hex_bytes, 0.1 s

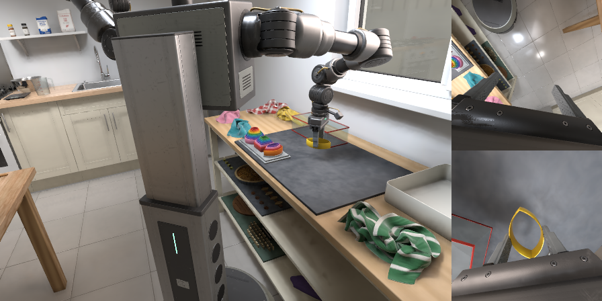R 366 502 1158, 0 100 1, -57 1 -82, 61. L -456 90 1394, 0 100 0, -92 0 39, 110. Base. Camera 589, -3 40 91, 100 8 0

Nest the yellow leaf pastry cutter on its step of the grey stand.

7788347E08087FD7197D7800800800800800800000800800800
